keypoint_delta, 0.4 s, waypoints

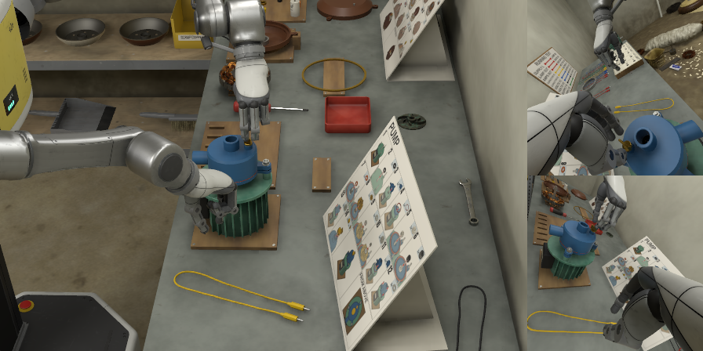R -139 1021 1252, 0 100 0, 75 0 66, 9, tips 16 32 134, 17 69 136, 7 47 81, -11 44 71. L -72 1001 1529, 0 100 1, -13 -1 99, 20, tips 16 -32 134, 26 -68 135, 7 -69 135, -11 -43 71. Base. Camera 1246, -2 59 81, 100 4 0

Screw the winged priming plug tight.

R499499500504501503497501497t500500500i500500500m500500500r500500499 L497499502483501479517501515t500492498i499504500m500505499r500500499 B500500500
